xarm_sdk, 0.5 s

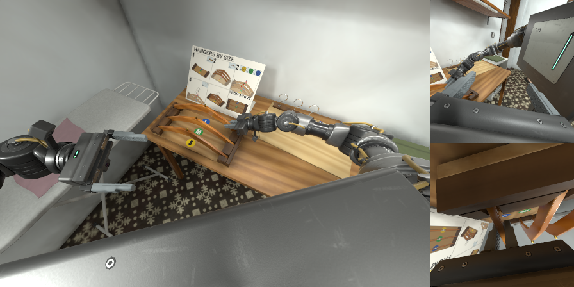R 577 -188 64, 54 66 -52, -77 64 0, 12. L 299 131 347, -20 -97 -12, -98 21 -6, 110. Base. Camera 118 -15 645, 52 -12 -84, -22 -97 0
right.set_servo_cartesian([576.9, -188.0, 64.5, 179.9, 58.4, -129.7])
right.set_gripper_position(89)
left.set_servo_cartesian([299.3, 131.1, 346.8, -153.7, -82.1, -128.4])
left.set_gripper_position(850)
base.move(0.0, 0.0, 0.0)

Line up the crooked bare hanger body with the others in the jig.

right.set_servo_cartesian([577.8, -186.5, 56.4, 179.8, 55.7, -129.7])
right.set_gripper_position(0)
left.set_servo_cartesian([299.2, 130.8, 346.8, -153.8, -82.1, -128.3])
